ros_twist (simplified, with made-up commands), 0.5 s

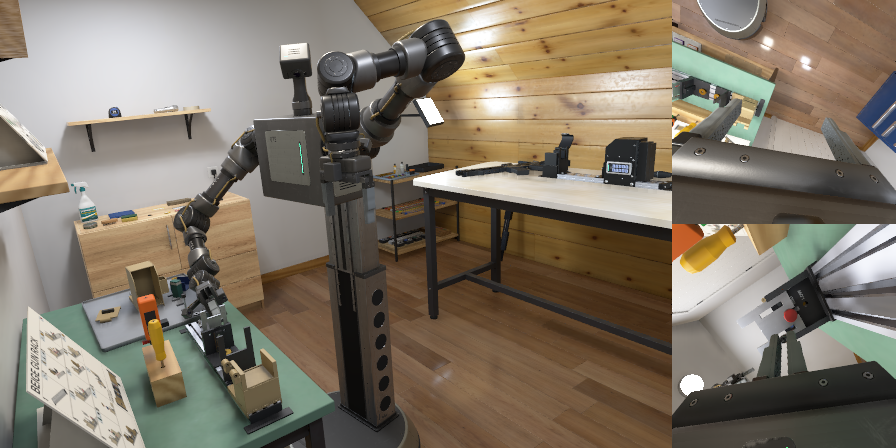R 484 70 953, 30 95 -13, -31 -3 -95, 10. L 353 513 1282, 0 0 -100, 0 100 0, 110. Base. Camera 990 1221 1527, -62 -74 -27, -74 66 -9

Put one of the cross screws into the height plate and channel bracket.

right_twist: {linear: {x: 0.003, y: 0.016, z: -0.024}, angular: {x: 0.00, y: 0.00, z: 0.00}}
right_gripper: {position: 0.000}
left_twist: {linear: {x: 0.000, y: 0.000, z: 0.000}, angular: {x: 0.00, y: 0.00, z: 0.00}}
left_gripper: {position: 0.110}
cmd_vel: {linear: {x: 0.000, y: 0.000}, angular: {z: 0.000}}
